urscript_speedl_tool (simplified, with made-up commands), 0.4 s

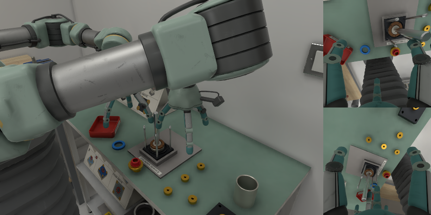R 56 404 556, 1 100 -1, -82 0 -57, 142, tips 0 -82 147, 71 41 147, -71 41 146. L -120 418 670, 6 100 -5, 90 -7 -43, 142, tips 0 82 146, 71 -41 146, -71 -41 147. Base. Camera 566, -1 50 86, 100 3 0

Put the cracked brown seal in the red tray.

right: speedl(in_tool([0.000, -0.016, 0.053, 0.00, 0.02, 0.19]), a=5)
right: rq_move(0)
right: set_thumb([0.000, 0.000, 0.000])
right: set_index([0.000, 0.000, 0.000])
right: set_middle([0.000, 0.000, 0.000])
left: speedl(in_tool([0.077, -0.024, 0.040, 0.11, 0.02, 0.53]), a=5)
left: rq_move(0)
left: set_thumb([0.000, 0.000, 0.000])
left: set_index([0.000, 0.000, 0.000])
left: set_middle([0.000, 0.000, 0.000])
set_base([0.000, 0.000, 0.000])
